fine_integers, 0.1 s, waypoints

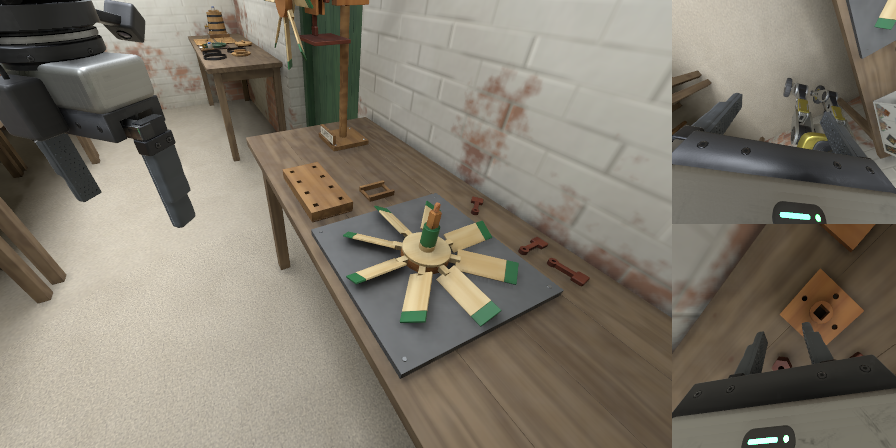R 368 -598 74, 13 -35 -93, -98 -20 -6, 50. L 278 294 376, 0 0 -100, 0 -100 0, 110. Base. Camera 121 29 539, 73 26 -63, 34 -94 0
36794,-59755,7416,22491,-18528,4840,4974,27750,29367,37623,31414,-15,8,11000,0,0,0

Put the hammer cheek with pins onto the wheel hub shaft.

31335,-69536,7080,20762,-18697,5223,4974,27804,29321,37615,31418,-15,8,11000,-2,4,1
